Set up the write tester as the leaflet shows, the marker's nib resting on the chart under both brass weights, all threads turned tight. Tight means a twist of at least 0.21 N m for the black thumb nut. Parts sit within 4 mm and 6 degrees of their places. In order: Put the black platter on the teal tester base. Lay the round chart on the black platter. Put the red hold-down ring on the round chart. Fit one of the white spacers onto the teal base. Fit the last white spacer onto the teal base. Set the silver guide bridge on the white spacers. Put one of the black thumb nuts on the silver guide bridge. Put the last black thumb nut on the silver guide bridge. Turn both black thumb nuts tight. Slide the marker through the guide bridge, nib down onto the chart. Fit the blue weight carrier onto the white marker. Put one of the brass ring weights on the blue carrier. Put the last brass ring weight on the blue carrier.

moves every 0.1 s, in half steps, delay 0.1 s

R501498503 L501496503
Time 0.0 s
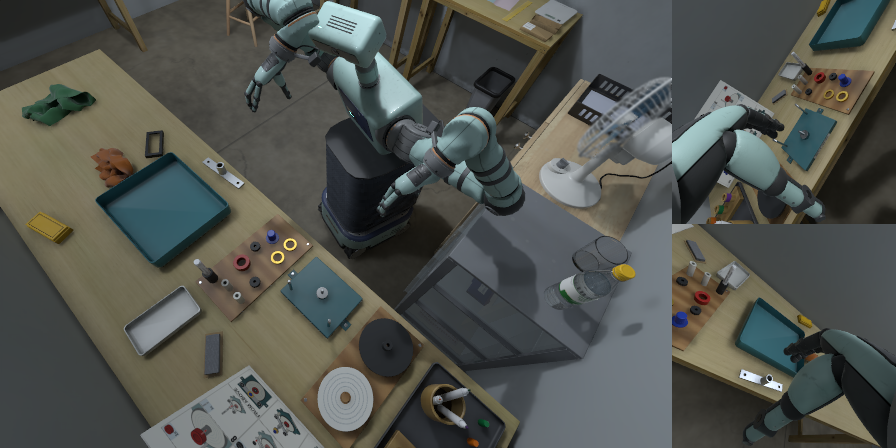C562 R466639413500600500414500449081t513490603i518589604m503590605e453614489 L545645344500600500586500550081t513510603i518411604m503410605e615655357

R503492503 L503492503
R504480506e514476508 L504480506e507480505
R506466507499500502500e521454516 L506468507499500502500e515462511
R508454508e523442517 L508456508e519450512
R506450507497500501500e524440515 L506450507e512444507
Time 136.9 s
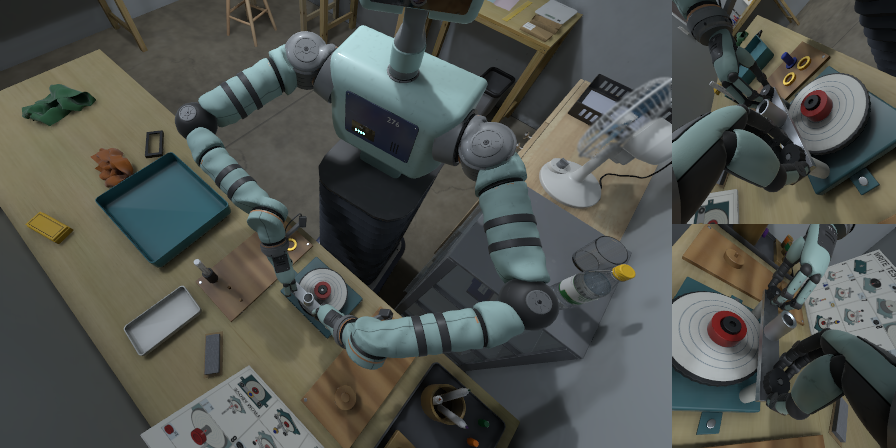C562 R481693310500600500525500403022t507522603i518557605m504557605e426634387 L508693286500600501578500438020t519477604i517443605m502446604e594632285

R498496504t511529488i498481493m500488496 Lt493474489
Rt511529489
Lt491474489i501519493
hold
Rt512529488i499480493m500490497 Lt489474489m502506497
hold
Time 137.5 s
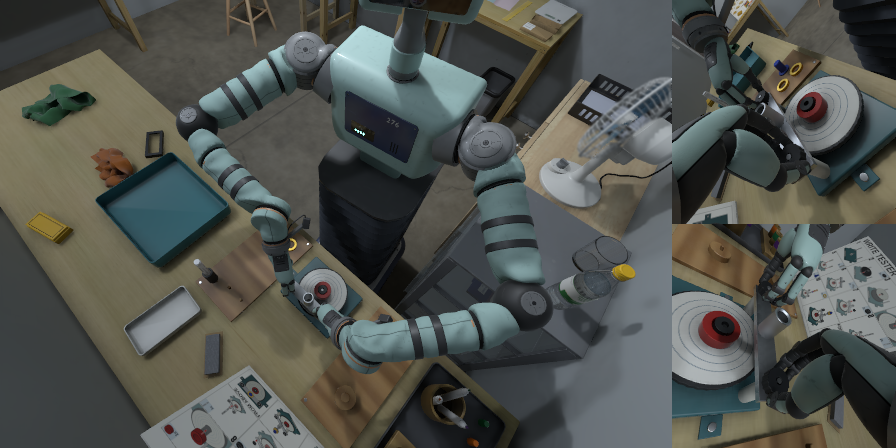C562 R481693310500600500519500402020t508523604i518557605m503555605e427635387 L508693286500600501574501433020t520477604i517443605m502446604e592633285

R500496504
Rt513528489i499481494m501491497 Lt489474489
hold
Rt514526490i498482494m501492497
Rt513524491 Lt489474489i500518494m501508497
R503496503500512500500t513523492i497484495m500493497 L498496504498512499500
R502496505500530500500t513522492 L498496504498530499500t488474489
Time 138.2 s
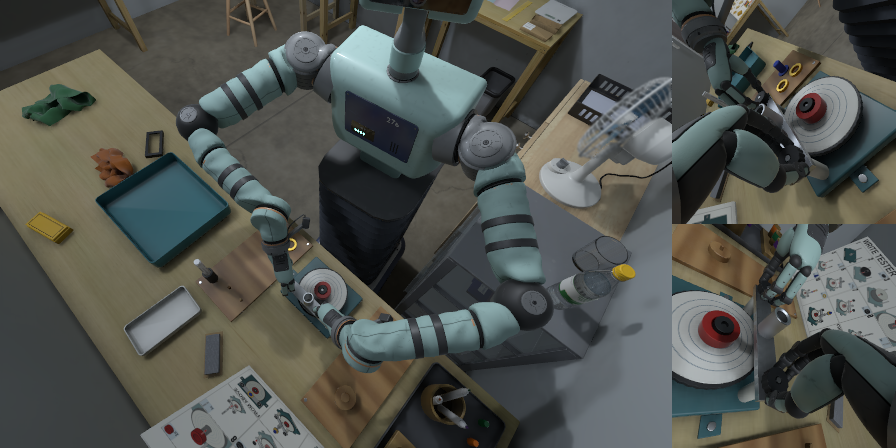C562 R481693310500600500518500402021t509523604i518557605m503555605e427635387 L508693286500600501573500432021t518477604i517444605m503445604e592633285

R502496505500542500500t514522492 L499496502500542500500
R500498504500546500500i499484495 L497496501500546500500t487474488i499516494e454502500
R500498504500538500500 L496498500499538502500
R497498503500520500500t508523492i499482494m501490497 Lt487475489i499515495m502510496
Rt502522491i498481493m501488495 L494496499498506499500
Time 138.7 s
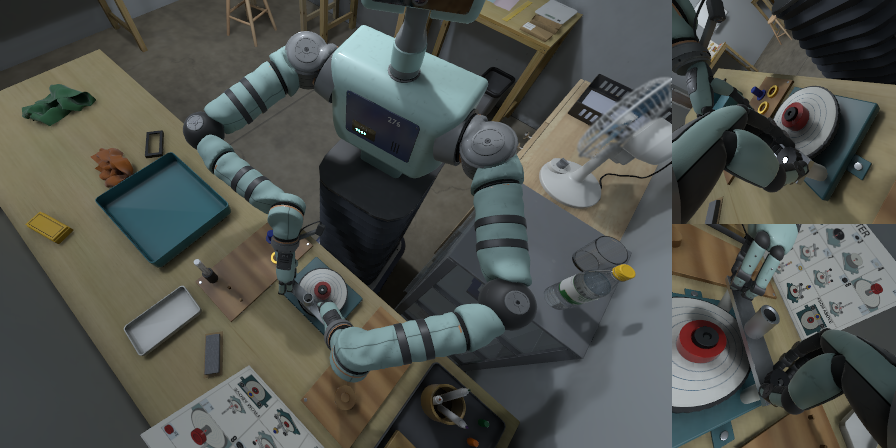C562 R482693311500600500485500401019t520526603i518557605m502558605e430638384 L509693287499600501548501412019t518475603i518445604m503443605e585634285

Rt500522491i498481493m501487495
Rt499521492
Rt499511497i499490497m501493498 Lt493487496i500508498m500506498
R491498505502504501500t501500500i501500500m501500500 L494496499498504499500t499500500i500501500m499500500
Rt501499500i501501500m500501500 Lt500501500i500499500m500499500
R494498504i500501500m500502500 Lt498502500i500499500m500498500
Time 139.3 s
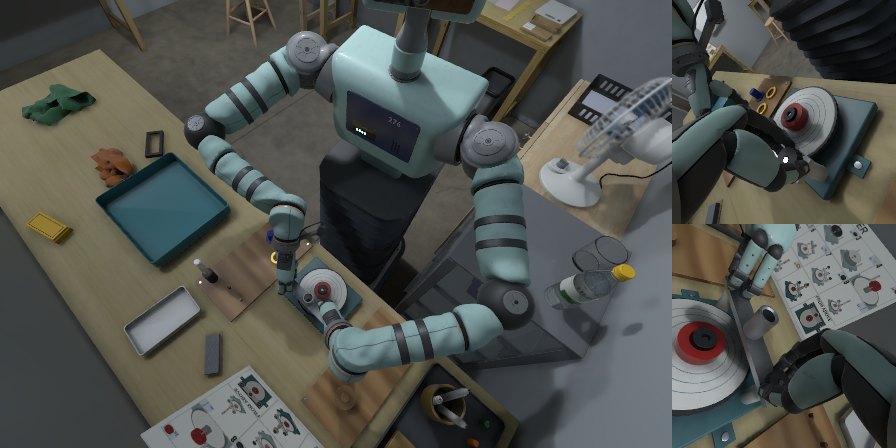C562 R482693310500600500484500401020t520525604i518557605m503558606e430638384 L509693287500600500546500411020t520476604i518445605m503443605e584634285

R497498503500500500500t500499500i499501500m500502500 L496496500500498500500t497502500i500498500m500498500
R498496504t499498500i499501500m500503500 L497494501t496502500i500498500m500497500
R498490504t496490500i499507499m500508499 L499488502t494509500i500491500m500492500
R500480504t492488500i499508499m500506499 L498478504t492510500i499491500m500494500
R494466504t493491501i499506500m501504500 L504466500500496500500t493509500i499494500m500495500
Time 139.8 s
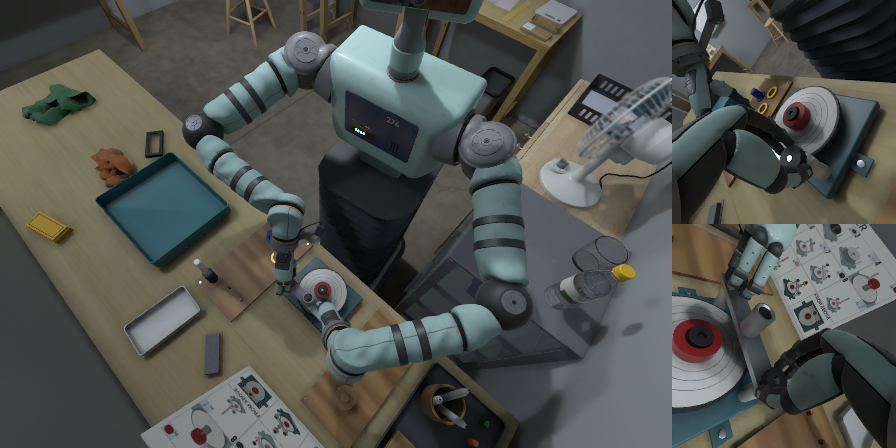C562 R481692311500600500484500401029t520520604i518561606m502562606e430638384 L508692286500600500546501411029t519481604i518440605m503439605e584633285

R483456504t495496500i500502500 L516452494499490502500t496503500
R465452506499498502500t498500500i500499500 L529446484501480503500
R439452511500496500500 L540448474503472503500
R420456513500496500500 L544456469505468504500t500499501
R409460513500496500500t499500500 L546462470504466506500
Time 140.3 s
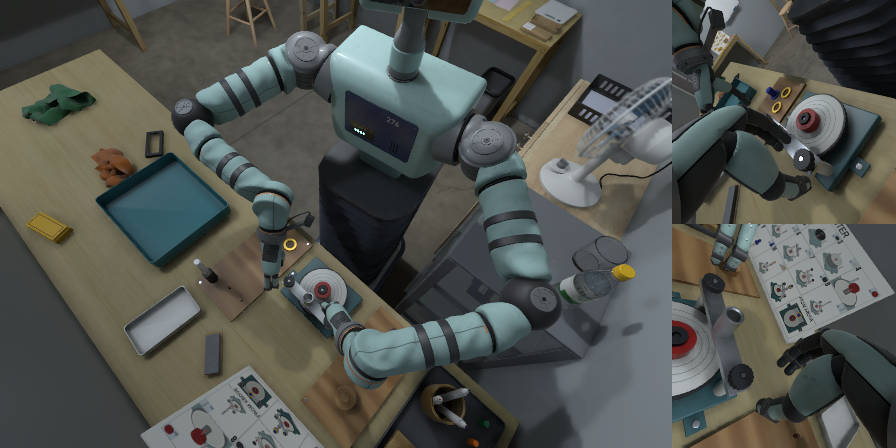C562 R473682312500600500485500401041t513512604i518566605m503566605e424630389 L514681282498600501558502419042t512488604i517434605m503434605e594627284

R403466512500496500500 L546466470504464506500
R400470514500496500500 L543468471505466504500e555474513
R400474514500496500500 L543472471505466504500
R400478515500496500500 L543474471502466505500
R404486515500496500500 L543474471502466505500
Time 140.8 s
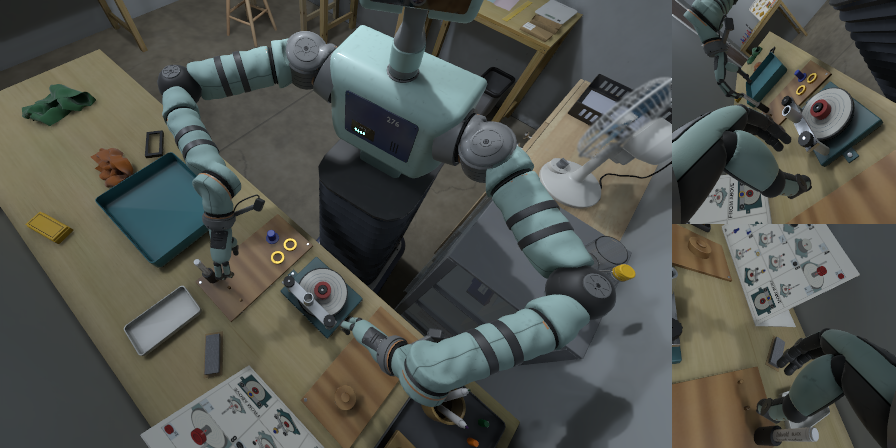C562 R446673315500600500489500401041t513512604i518566605m503566605e417622405 L526672273492600503582508443041t512488605i517434605m503434605e611620288

R414496513 L546474470505466504500
R432504510499498502500 L547476468505466504500
R462512507 L549478467504466506500
R483510504 L553480464502466505500
R497504503 L556484461502468505500
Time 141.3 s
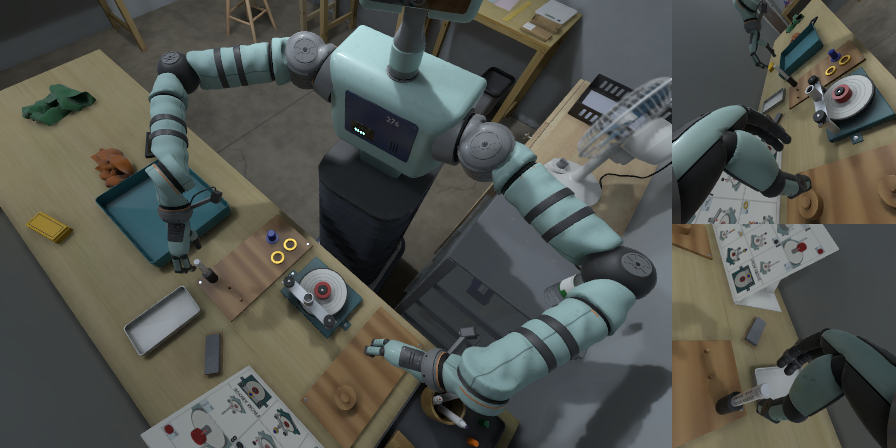C562 R426673317500600500492500400041t513512604i518566605m503566605e415622413 L538666264486599503595514473041t512488605i517434605m503434605e625614294

L548494469503476503500
R501498503 L530506480502484501500
L515508491500492500500
L504504500
hold
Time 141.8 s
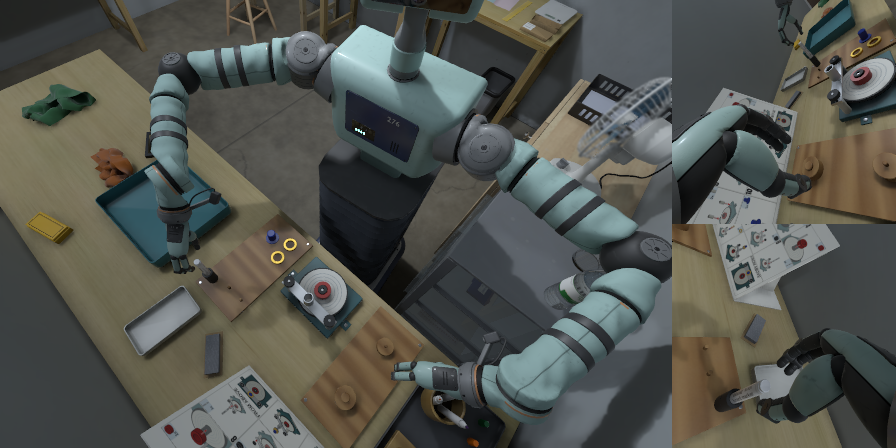C562 R426674317500600500492500400041t513512604i518566605m503566605e415622413 L548666257483599502598517492041t512488605i517434605m503434605e632612299

hold
hold
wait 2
R502498501
hold
hold
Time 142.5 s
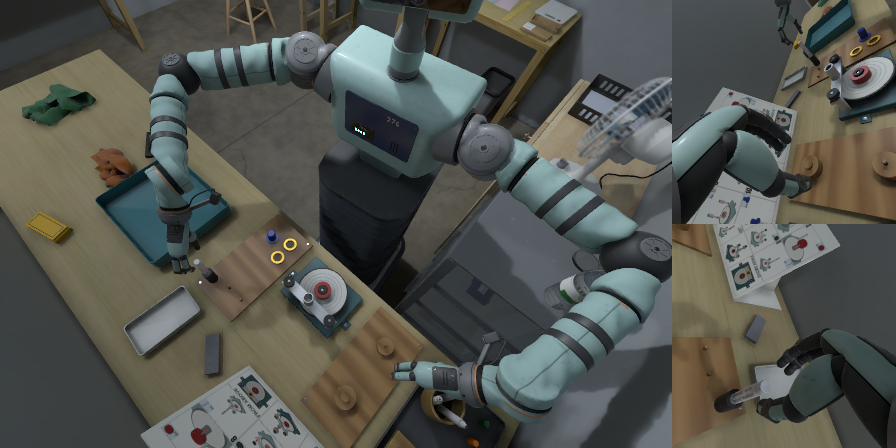C562 R426674317500600500492500400041t513512604i518566605m503566605e415622413 L548666257483599501598517492041t512488605i517434605m503434605e632612299

hold
R501506503t500506500i500495500m500494500
R502518501t500511500i500489500m500488500
R502532501t500512500i500488500m500488500
R501540503t500511500i500488500m500487500
R501534503t500509500i500495500m500494500
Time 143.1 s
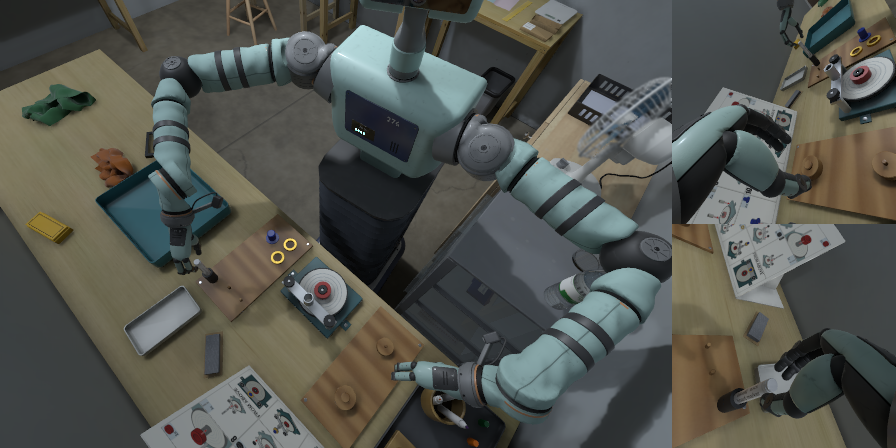C562 R426679317500600500492500400023t513521604i518557605m503557606e415625413 L548666257483599501598517492041t512488605i517434605m503434605e632612299

R501522503t500503500i500495500m500495499
R501510503t500504500i500497500
R501502503500502500500t500502499i500497499m500497499
R501498503500500500500t501508497i500495498m500497499
Rt501512496i499493498m500496499
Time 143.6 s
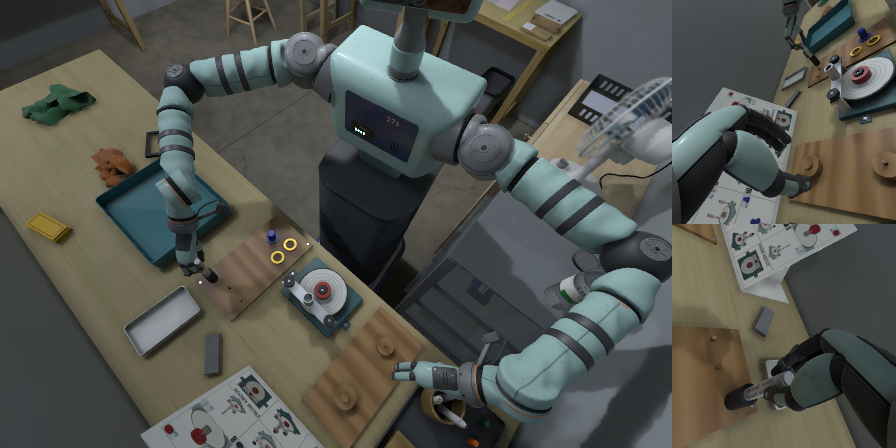C562 R426684317500600500491500400010t513527605i518551606m503550605e415628412 L548666257483599501598517492041t512488605i517434605m503434605e632612299

R499498502t501511496i499494498
Rt501511497i499493498m500496499
R501496503
R501492503
R499482502
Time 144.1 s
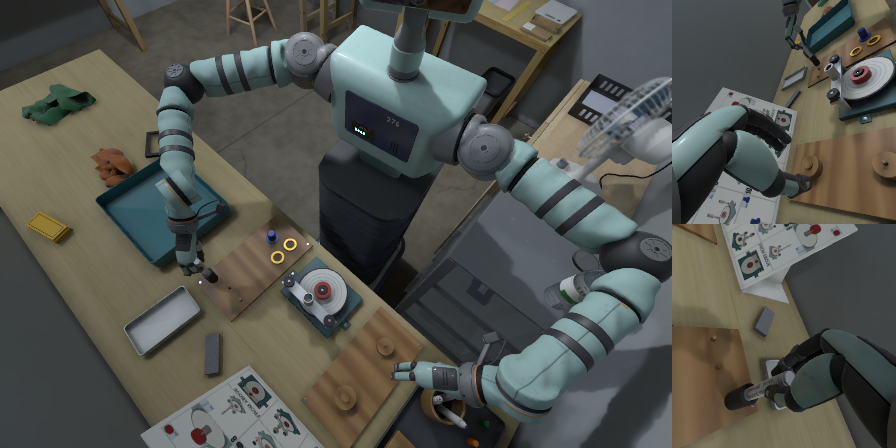C562 R426684317500600500492500400008t513528604i517550605m503549605e415628412 L548666257483599501598517492041t512488605i517434605m503434605e632612299

R499470502
R501448503
R503428503
R513432499500496500500e499462497
R528444495500494500500
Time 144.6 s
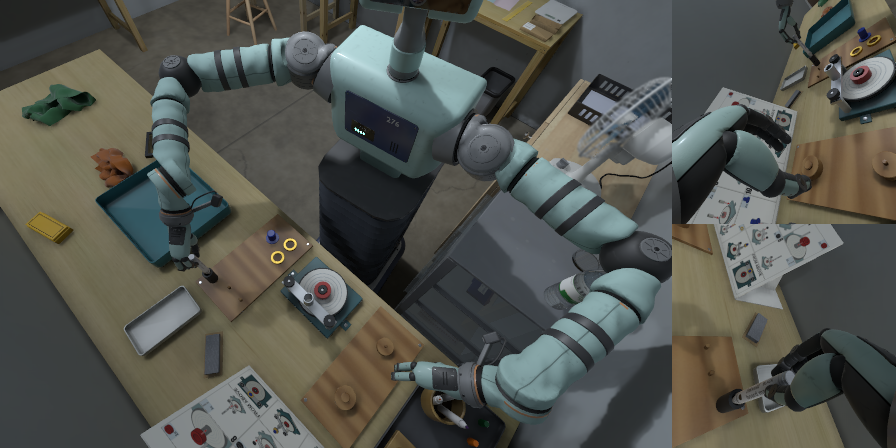C562 R426674317500600500492500400008t513529604i517550605m503549605e415623413 L548666257483599501598517492041t512488605i517434605m503434605e632612299

R553454488500490500500
R578460481500484500500
R593464477500480500500
R600466476500478500500
R600470476500476500500
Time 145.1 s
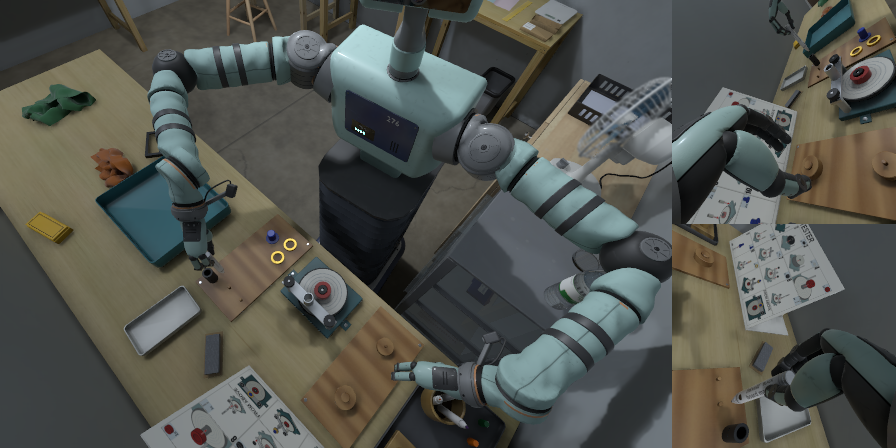C562 R443662313500600500504500400008t513529604i517550605m503549605e416617406 L548666257483599501598517492041t512488605i517434605m503434605e632612299

R600474476501474498500
R600478476499474497500
R602480477498476499500
R602482477500478500500t500510496i500492497m501496498
R599488478500478500500
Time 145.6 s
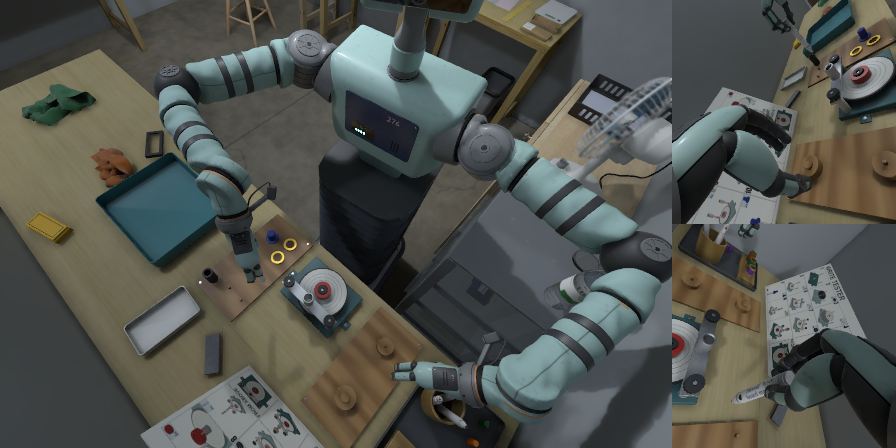C562 R471656305500600500527500404008t513529604i517550605m503549605e423615389 L548666257483599501598517492041t512488605i517434605m503434605e632612299

R592494479498480499500
R582500481498484499500
R555508489499490497500
R528512497
R510508502498498499500
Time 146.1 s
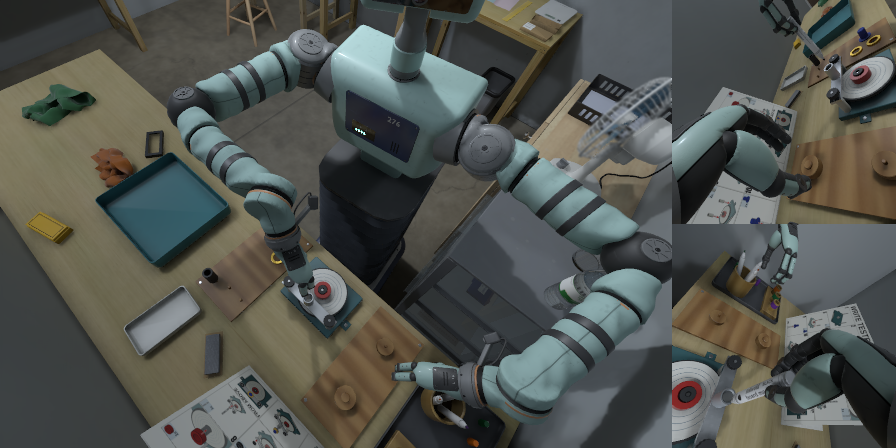C562 R494656299500600500542500409008t513528604i518549605m504549605e434615375 L548666257483599501598517492041t512488605i517434605m503434605e632612299

hold
hold
hold
R500508504496500500500
R500520504491500500500
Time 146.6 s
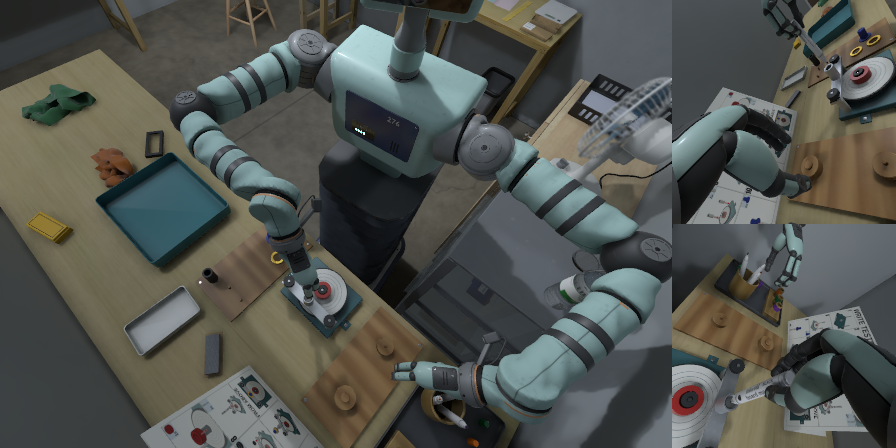C562 R495657299500600500543500410008t513528604i518549605m504549605e434616374 L548666257483599501598517492041t512488605i517434605m503434605e632612299

R498526504493500501500
R500532504
R500540504
R499544502
R499548502
